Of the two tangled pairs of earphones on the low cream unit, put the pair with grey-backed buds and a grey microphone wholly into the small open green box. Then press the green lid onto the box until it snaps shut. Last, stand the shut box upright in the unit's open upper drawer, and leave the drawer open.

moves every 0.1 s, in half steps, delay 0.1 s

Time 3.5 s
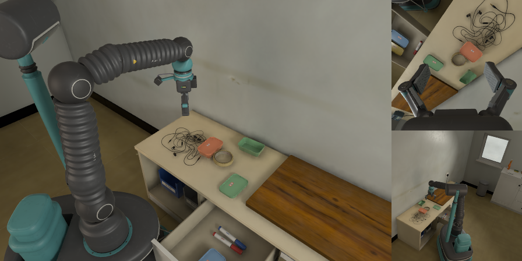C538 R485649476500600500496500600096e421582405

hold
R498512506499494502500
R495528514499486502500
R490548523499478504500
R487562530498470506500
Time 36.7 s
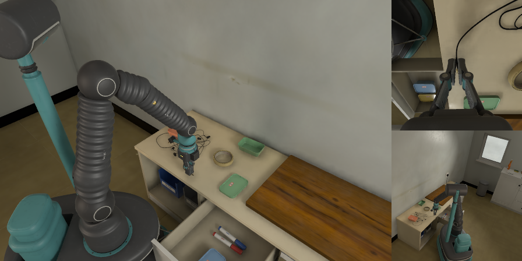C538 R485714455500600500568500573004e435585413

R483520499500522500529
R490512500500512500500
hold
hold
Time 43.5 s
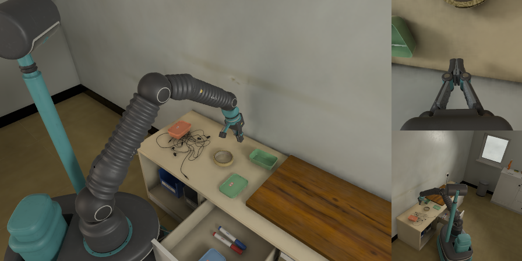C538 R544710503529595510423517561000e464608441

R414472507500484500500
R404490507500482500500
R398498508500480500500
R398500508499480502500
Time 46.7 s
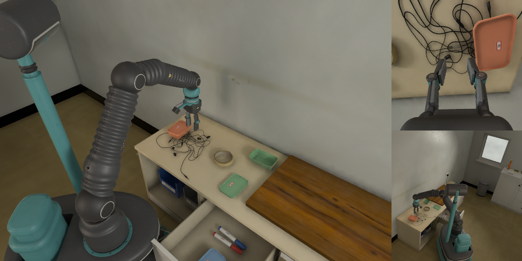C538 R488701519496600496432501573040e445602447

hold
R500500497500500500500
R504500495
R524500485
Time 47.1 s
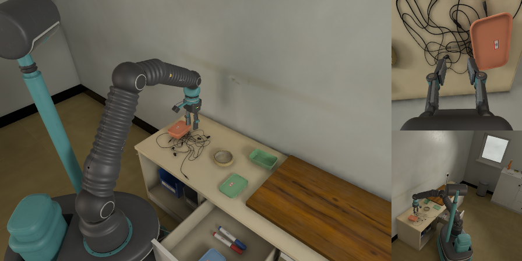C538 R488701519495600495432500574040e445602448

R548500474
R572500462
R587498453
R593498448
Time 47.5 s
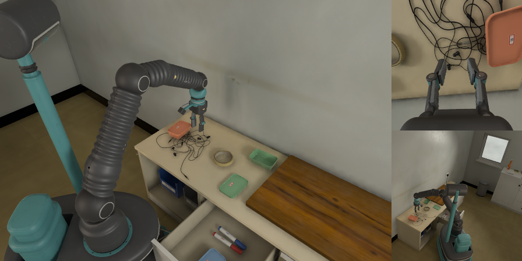C538 R497701514495600495432500574040e449603446

R593500448
R593502448
R593500448
R593500448
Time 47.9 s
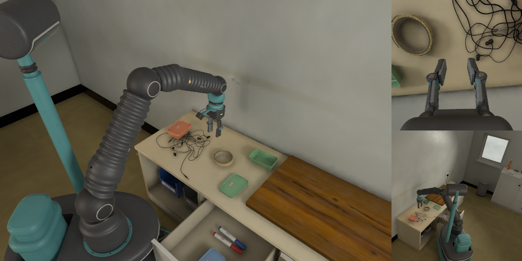C538 R517701503494600495432500574040e458605442

R593504448500500497486
R587508449501494488500
R582514452503488477500
R577518456503486470500
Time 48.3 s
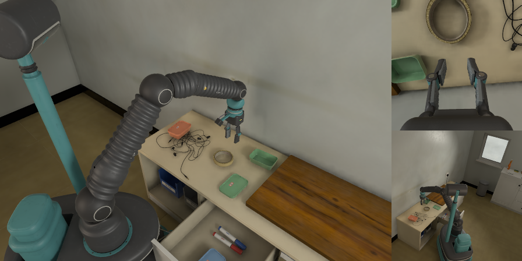C538 R536702492497600496431501573040e467609439

R572520459503486470500
R558516467502486474500
R541510476500490480500
R521504489501494488500
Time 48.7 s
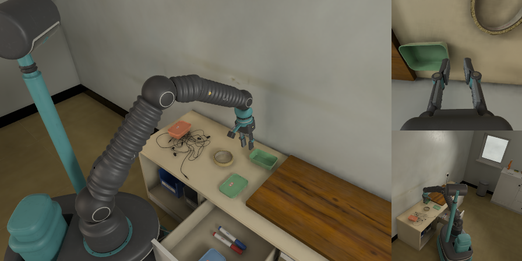C538 R551706484517599499426514566026e469608434

hold
R500500500
hold
R500504500
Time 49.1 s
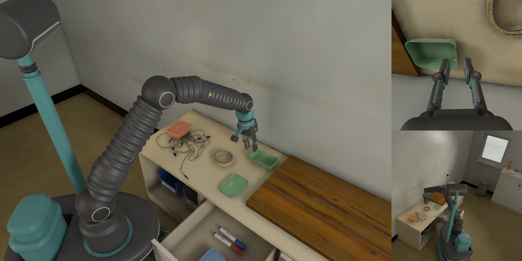C538 R554707482522598500425517564026e469608433

R503518500
R507532500
R510540500
R508536499
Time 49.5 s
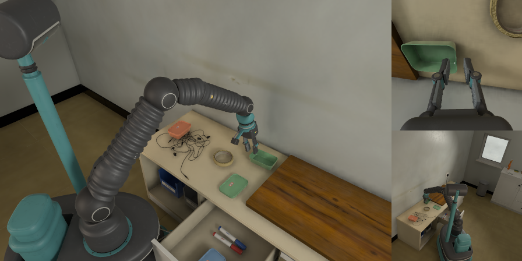C538 R555711482522598500425517564026e471609434

R504522498
hold
hold
R500500500500500500474
hold
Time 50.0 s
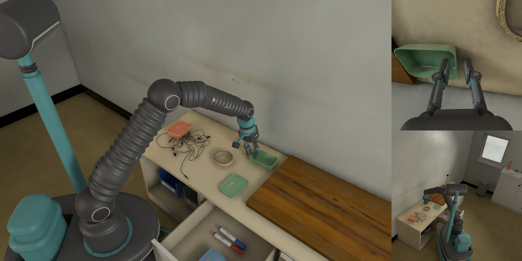C538 R556715482522598500425517564026e473611435

hold
hold
hold
hold
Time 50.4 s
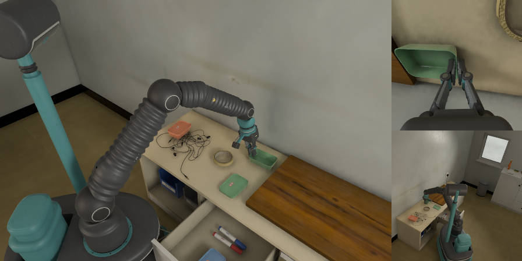C538 R556715482522598500425517564002e473611435

R500496500
R500476500
R496452502
R473444512501496498500
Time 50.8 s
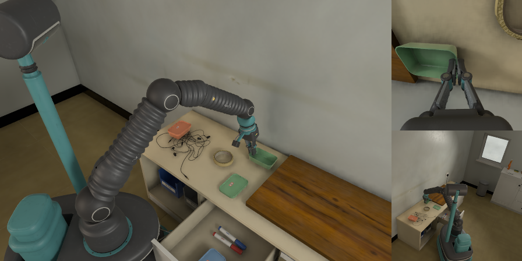C538 R556712482522598500425517564001e472611435

R445454523500490500500
R422472533498486499500
R411490537499484502500
R404500540499484502500
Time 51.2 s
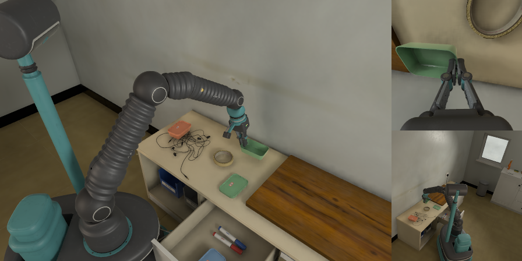C538 R543704488523597501420518558001e464604434

R404500540502484501500
R406500541502484501500
R405500538500484500500
R405500538500484500500
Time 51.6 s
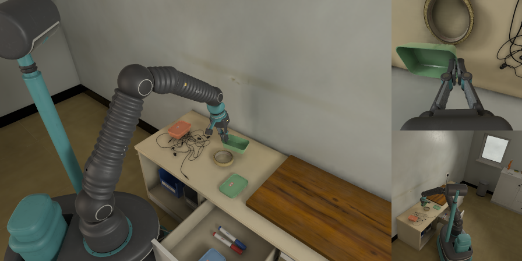C538 R523704496522597504414518548001e453598435

R405498538500484503500
R410500539500484503500
R418504535500484500500
R445520523500490500500
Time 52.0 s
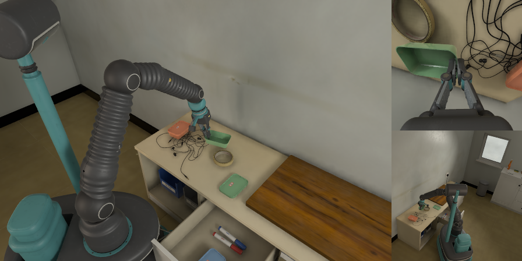C538 R504704504522597506409518538001e444595436

R474534511
R493526502
R498508499
hold
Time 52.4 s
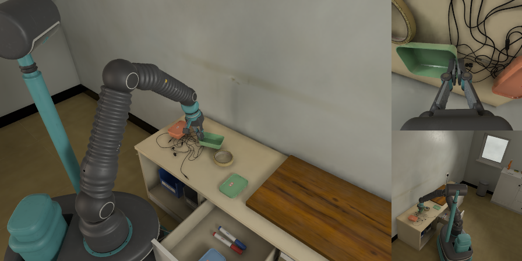C538 R498709506521598507408518535001e442595438

hold
R502510501
R502522501
R502528501
R502522501500498500516
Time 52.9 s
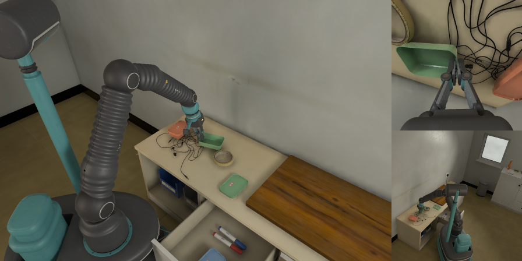C538 R498711507521598507408517535001e443596439

R502514501
hold
hold
hold
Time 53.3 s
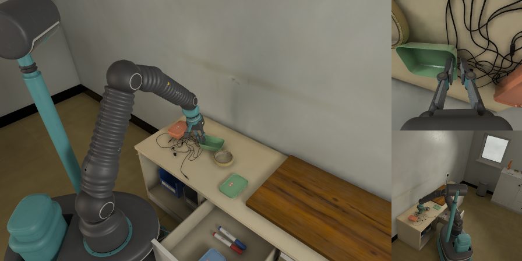C538 R498715507521598507408517534021e444597441

hold
R500494500
R494474501
R489456501500502500508
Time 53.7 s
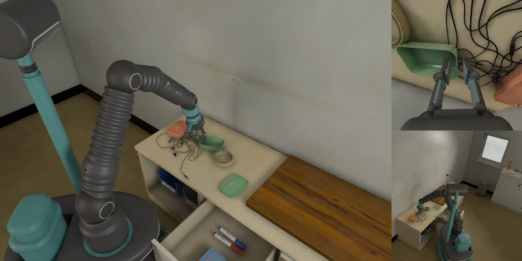C538 R498714507521598507408517534022e444597440

R485460509502514504500
R487480517500526510500
R489494524499532512500
R491500528499532512500
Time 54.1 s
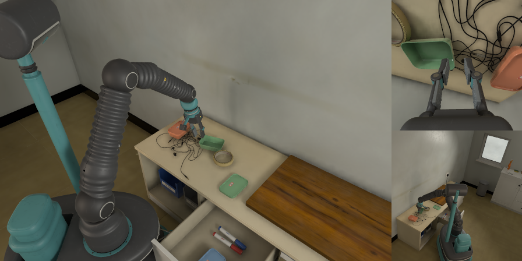C538 R496707509518598505412514546030e441596439

R491502531501532511500
R491502531501534511500
R491502531500534513500
R490502530500534513500
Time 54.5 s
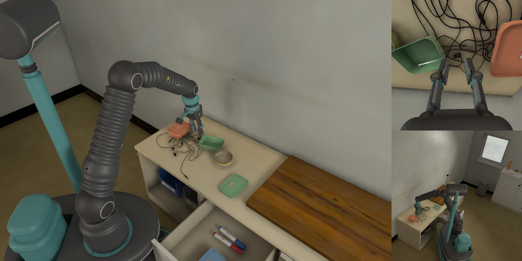C538 R494707516510599501425507566030e443599444

R490502530501532511500
R491500528500530510500
R493500522500524510500
R495500516500518507500
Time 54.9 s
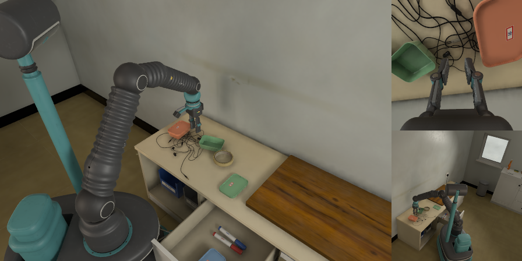C538 R492708522502600500441502581030e446603449

R498500509
hold
hold
hold
R500506500500508500486
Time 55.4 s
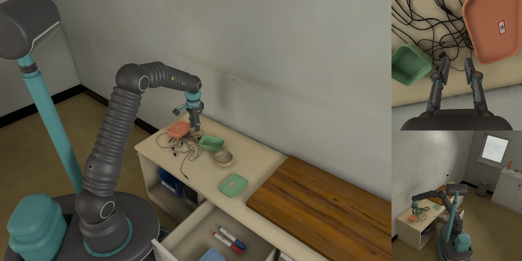C538 R491708524500600499446500584030e447605451

R500514500500516500500
R499522502500520500500
R499524502501522498500
R500526500500516500500
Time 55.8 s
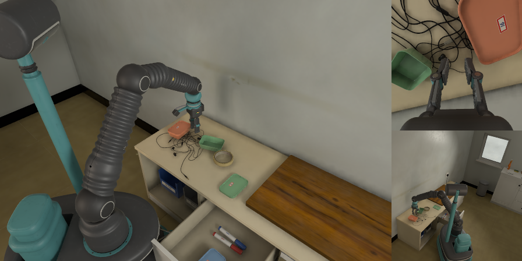C538 R491710524500600500454500589030e447606452

R500528500502510501500
R500532500
R500530500
R500520500
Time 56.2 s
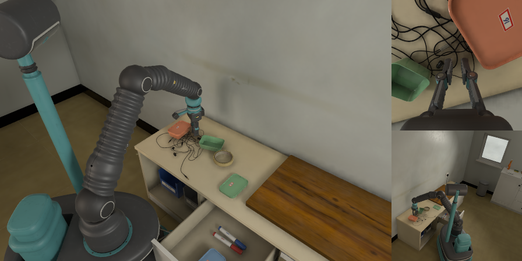C538 R491716524500600500462500593016e448608454

hold
R500502500500500500492
R500502500500500500484
hold
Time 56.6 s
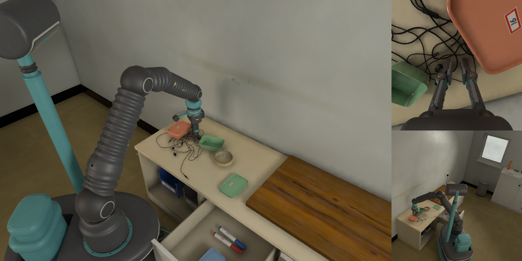C538 R491719524500600500462500593016e449609454

hold
hold
hold
hold
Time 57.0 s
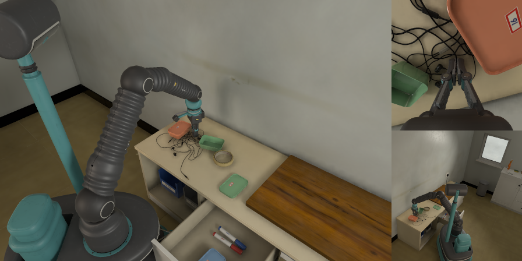C538 R491719524500600500462500593001e449609455

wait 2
R508488503500502500500
R515478507500506500500
R520480507500516500500
R520492507500526500500
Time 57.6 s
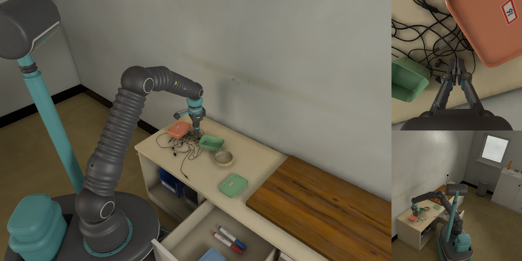C538 R493716525500600500465500594001e449609454

R522496507500532500500
R524496505500536500500
R525496507500538500500
R522498507500538500500
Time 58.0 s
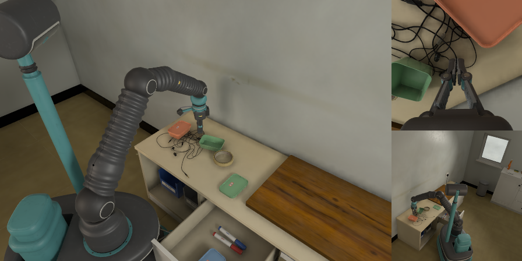C538 R498715526500600500489500599001e451610455

R522496507500536500500
R522496507501534498500
R519496505501528498500
R513498503500522500529
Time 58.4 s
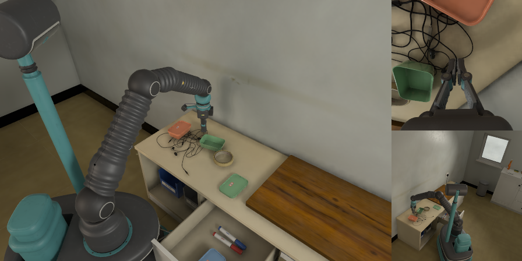C538 R503715528500600500514500599001e454613456

hold
R502500501500504500500
hold
hold
